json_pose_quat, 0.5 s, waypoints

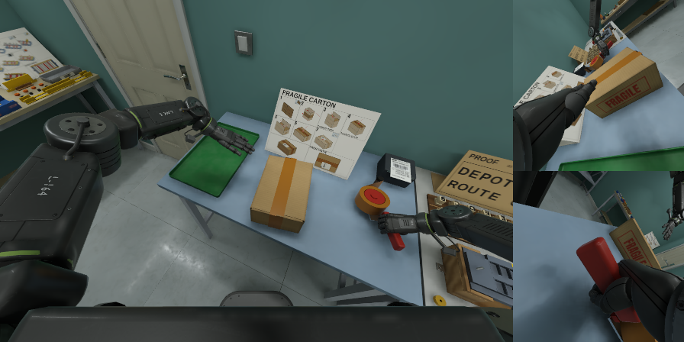R 358 -464 876, 19 0 -98, 12 99 3, 0, tips 13 36 102, 18 40 105, 4 34 101, -9 38 99, -22 51 92. L 597 99 1029, -3 -6 -100, 7 100 -6, 25, tips 47 -88 62, 23 -121 81, 3 -129 85, -15 -120 85, -34 -103 72. Base. Head 0 52. Camera 130 -2 1530, 61 0 -79, 0 -100 0
{"right": {"position": [0.358, -0.464, 0.876], "rotation": [0.097, 0.061, 0.993, 0.007], "gripper": 0.000, "thumb": [0.013, 0.036, 0.102], "index": [0.018, 0.040, 0.105], "middle": [0.004, 0.034, 0.101], "ring": [-0.009, 0.038, 0.099], "little": [-0.022, 0.051, 0.092]}, "left": {"position": [0.597, 0.099, 1.029], "rotation": [0.014, -0.038, -0.999, 0.029], "gripper": 0.025, "thumb": [0.047, -0.088, 0.062], "index": [0.023, -0.121, 0.081], "middle": [0.003, -0.129, 0.085], "ring": [-0.015, -0.120, 0.085], "little": [-0.034, -0.103, 0.072]}, "base": [0.000, 0.000, 0.000], "head": [-0.001, 0.909]}

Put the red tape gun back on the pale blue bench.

{"right": {"position": [0.358, -0.464, 0.869], "rotation": [0.101, 0.059, 0.993, 0.006], "thumb": [0.013, 0.032, 0.102], "index": [0.018, 0.045, 0.104], "middle": [0.004, 0.038, 0.101], "ring": [-0.009, 0.043, 0.099], "little": [-0.022, 0.055, 0.092]}, "left": {"position": [0.598, 0.099, 1.029], "rotation": [0.015, -0.038, -0.999, 0.030], "thumb": [0.046, -0.087, 0.062], "index": [0.023, -0.120, 0.082], "middle": [0.003, -0.128, 0.086], "ring": [-0.014, -0.121, 0.082], "little": [-0.034, -0.104, 0.071]}, "head": [0.001, 0.909]}
